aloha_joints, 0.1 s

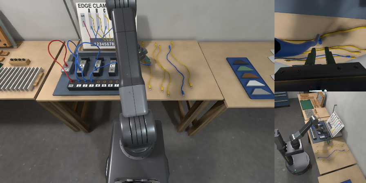R joints -9 58 88 -56 50 -48, 633 -86 867, 12 -62 -77, 98 19 0, 26. Torso joints 483. Base. Head 0 55. Camera -95 1 1514, 57 0 -82, 0 -100 0
[-0.162, 1.009, 1.528, -0.981, 0.866, -0.843, 0.24, 0.483, 0.000, 0.000, 0.000, -0.001, 0.960]

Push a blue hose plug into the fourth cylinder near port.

[-0.138, 1.000, 1.521, -0.893, 0.793, -0.950, 0.24, 0.483, 0.000, 0.000, 0.000, -0.001, 0.960]
